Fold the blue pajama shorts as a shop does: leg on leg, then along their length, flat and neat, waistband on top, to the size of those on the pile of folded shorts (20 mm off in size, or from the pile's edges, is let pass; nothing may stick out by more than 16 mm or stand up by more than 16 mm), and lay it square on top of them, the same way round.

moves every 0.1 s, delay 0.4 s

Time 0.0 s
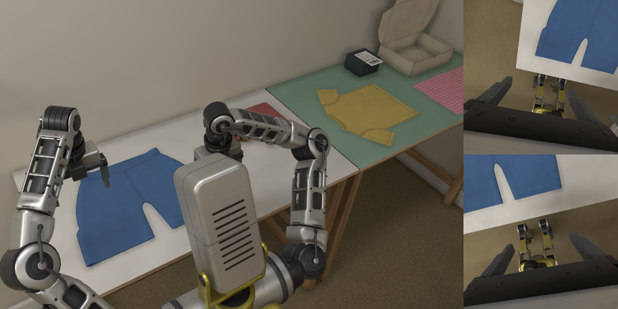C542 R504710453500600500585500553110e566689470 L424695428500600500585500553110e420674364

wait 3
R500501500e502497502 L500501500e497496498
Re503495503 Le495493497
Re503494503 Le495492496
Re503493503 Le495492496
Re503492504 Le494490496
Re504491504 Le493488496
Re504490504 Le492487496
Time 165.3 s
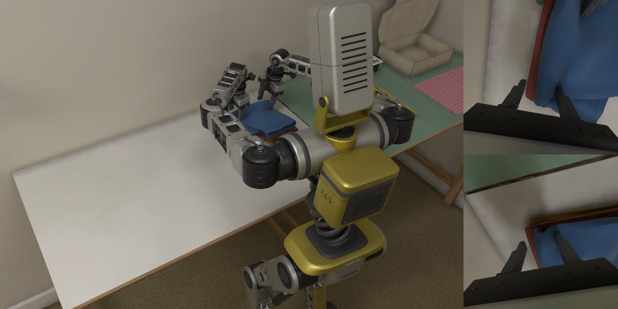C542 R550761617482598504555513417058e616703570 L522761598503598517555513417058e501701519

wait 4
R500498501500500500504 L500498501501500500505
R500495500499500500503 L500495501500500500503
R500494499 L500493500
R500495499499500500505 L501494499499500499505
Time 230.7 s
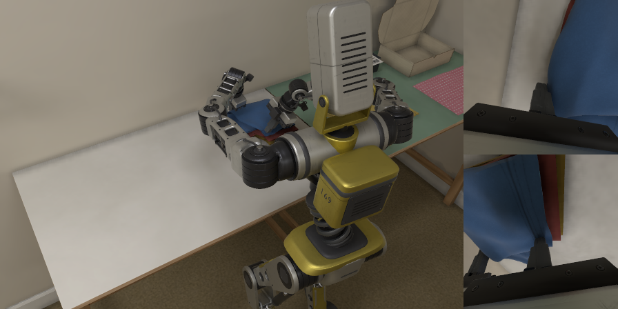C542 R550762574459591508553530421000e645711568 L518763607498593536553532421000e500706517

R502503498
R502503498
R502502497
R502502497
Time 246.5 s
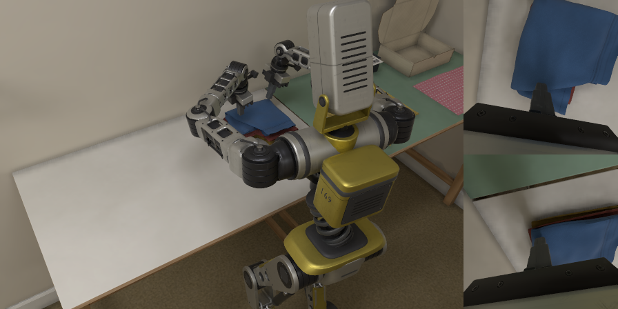C542 R554755619482598496555507417000e616700570 L526754590511598519555510417000e492704513

R498504503504500497500 L497507476493499503500
R499506501503500498500 L499508485
R500509500 L499510495498500500500
R501511500 L500511500
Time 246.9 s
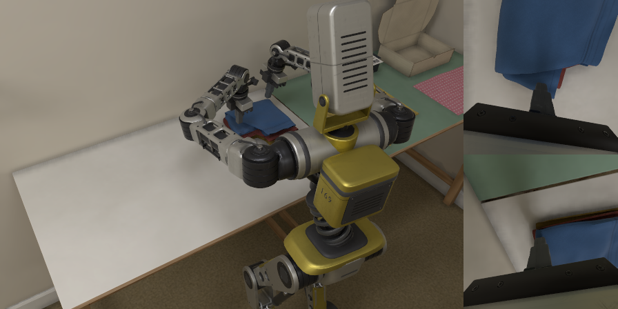C542 R553755621488599502555509417000e612699569 L524756578506599509555504416000e487704509

R500511500 L501510500
R500510500 L500509500
R500509500 L500509500
R500506500 L500506500
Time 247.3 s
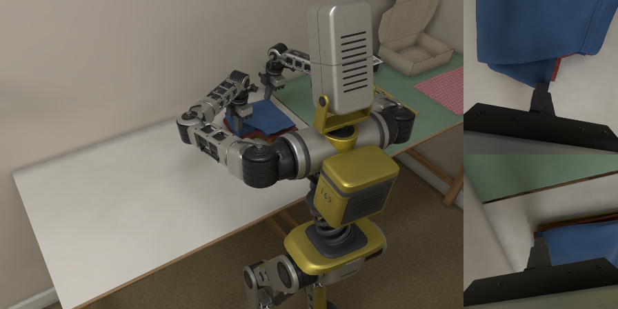C542 R553758621490599507555511417000e611700569 L523759572504600503555500417000e485706508

hold
L500502501
hold
hold
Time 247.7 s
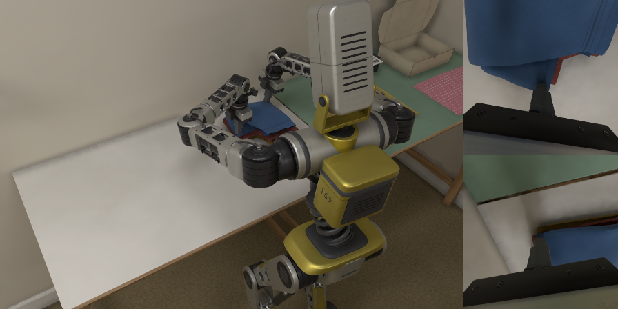C542 R553762621490599507555511417000e611702568 L523763572504600502555500417000e485708507

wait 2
R500497500499500500500 L500496500
R500492500499500501500 L500491500501500499500
R500487501499500502500 L500486501502500498500
R500485500498500502520 L500484500502500498521
R500485499497499503500 L501485500503500496500e492492496
R501487499496499505532 L501487500504500495533
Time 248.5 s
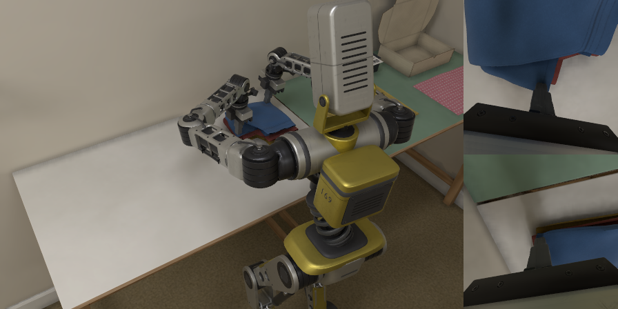C542 R553762621490599507555511417000e610701568 L523763572504600502555500417000e485708508

R505488498496500505500 L502489499504500495500
R508488496496500505523 L502490499504500494522
R510490495496499505500 L503491498505500494500
R511492494495499505518 L503491497505500494519
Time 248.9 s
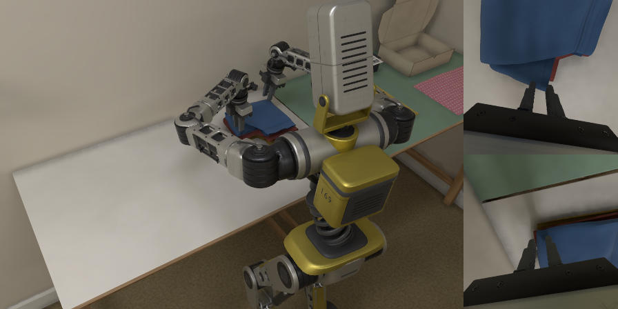C542 R553756621488599504555510417020e612699569 L524757572507600505555501417021e483705506

R512494494495499505500 L504494497504500495500
R513496494496499504513 L503496498503500495512
R512497495497500504500 L503498498503500496500
R510498496498500503500 L502499497503500497500
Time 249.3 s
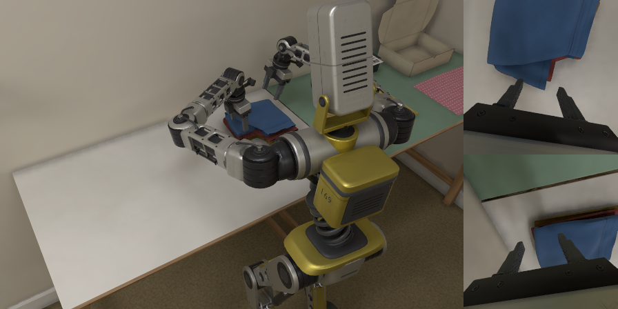C542 R556751620479598497555509417067e619698571 L524752571516598513555502417068e479705502

R505499497 L502499498
R501500499499500500500
L500500501
R500500500
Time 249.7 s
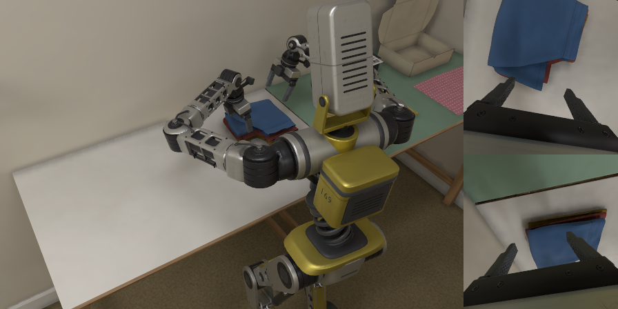C542 R562748618473596491555508417099e628699572 L526750570523596519555503417099e476707499

R501500499 L500500500500500499500
R506499494501500501500 L498500501502500497500
R510497488502500501500 L496500502503501495500
R514496483502500501500 L496500502504501493500
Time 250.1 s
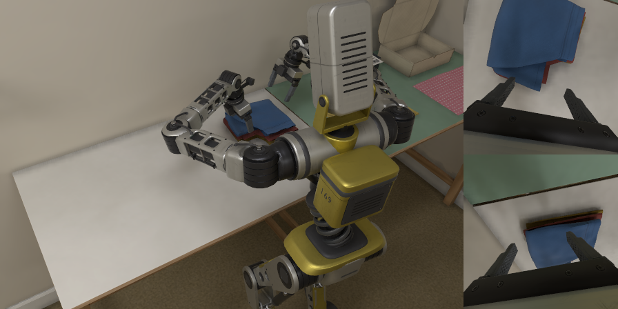C542 R563748617472595490555507417099e629700572 L526750570524595520556503417099e475707498

R515496480503500502500 L495501502505500492500
R517496477503500502500 L494502503506500490500
R518496474503500502500 L494502503506500489500
R518496472503500502500 L494502503506501489500
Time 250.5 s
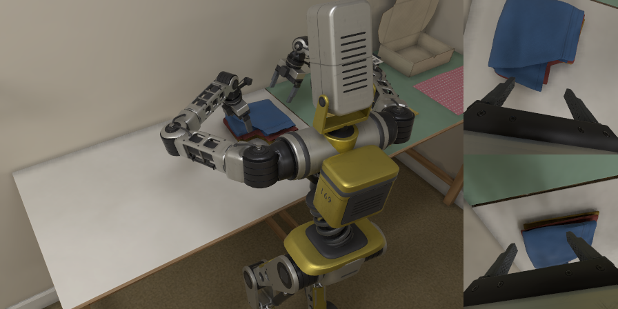C542 R565748615471595491555509417099e635700572 L526750570527594522555503417099e474708496

R518497470504500502500 L494502503507501488500
R519499469505500502500 L493503503508500488500
R518499468505500502500 L493503502507500488500
R516500468505500502500 L493504502507500488500
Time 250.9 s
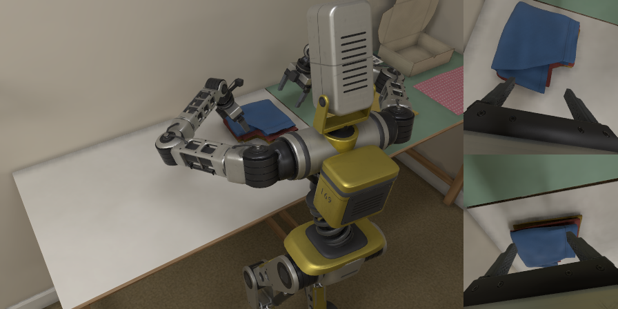C542 R573746604468595496555515418099e651701569 L523750571541586530555502417099e471712490

R514501468505500503500 L494505503507500488500
R513501468505500503500 L493506502507500488500
R511501470505500502500 L494506501506500489500
R509502472505500502500 L495506501505500490500
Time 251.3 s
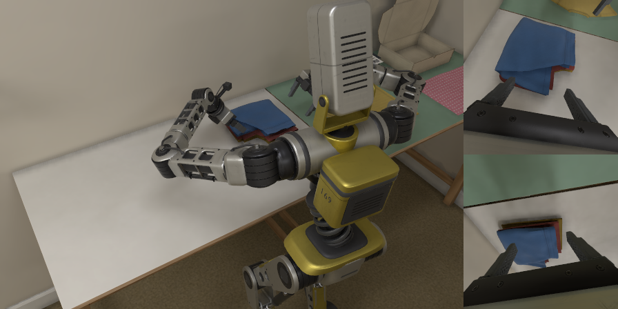C542 R581745591465594504554523419099e667701563 L520751572556573538555502416099e469718482

R508502475504500502500 L496505502505500491500
R507502478503500502500 L497505501505500492500
R504502482503500502500 L498504500504500494500
R502502490 L498503500502500496500
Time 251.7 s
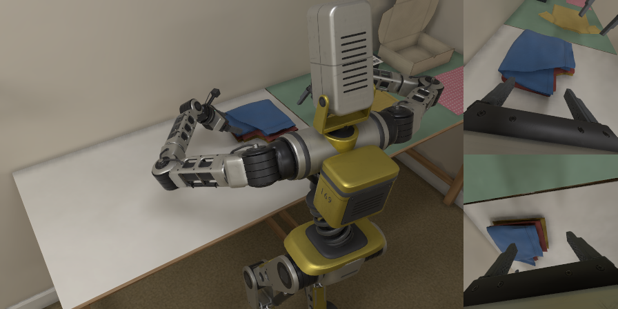C542 R587745577461591512552532421099e679700555 L517754573568558545555501416099e470725477

R501501497
hold
hold
R494499504499500498496
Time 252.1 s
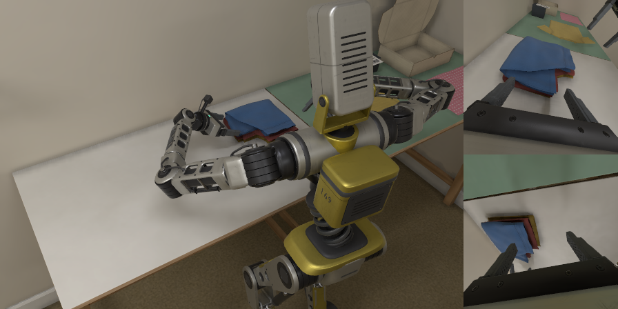C542 R590746568458589517551538423099e685699549 L516756574574547549555500417099e472730474

R488499509498500497491
R485500512498501497500
R483500512498501497494e477502519
R481500513498500497500
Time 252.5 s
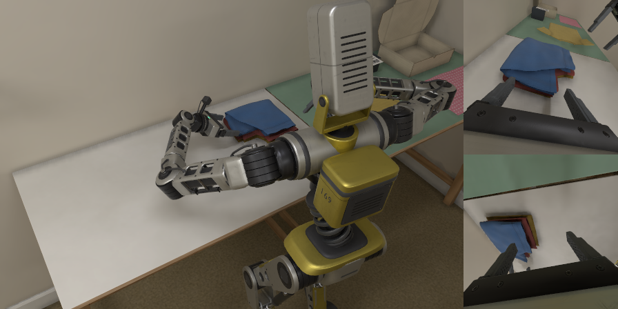C542 R591746567458589518551539423099e685699549 L516756574575545549555500416099e472731474

R479500515498500496493 L500500500
R478500516498501495500
R476500517498501495492
R474500518497501495500
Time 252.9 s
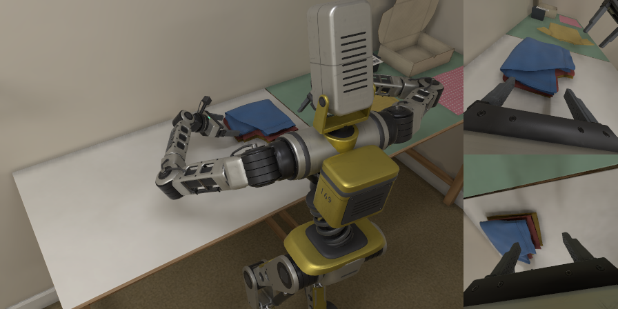C542 R585746570462591516552535422084e677701557 L516756574575545549555500416099e472731474

R473500518497501495492
R472500518497501495500
R471501519498501495492
R470501520498501495500
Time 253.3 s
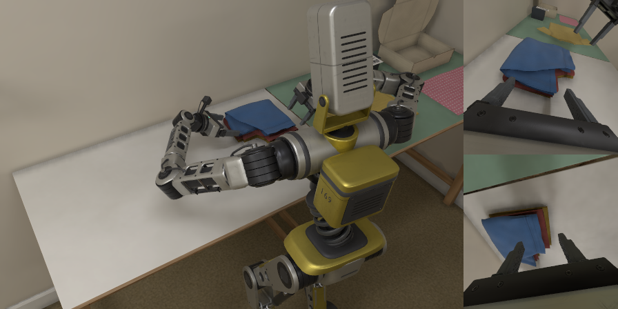C542 R574746578469594512553528420069e663702565 L516756574575545549555500416099e472731474

R468502521498500495492
R466502522498500495500
R466504522498500495492
R467505521498500495500
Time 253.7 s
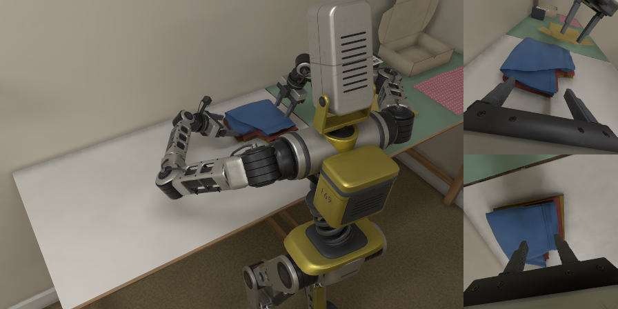C542 R562746586477597508554520418053e645702570 L516756574575545549555500416099e472731474

R469507520498501495493
R473507517499501495500
R478508512499500496495
R484510508499500497500
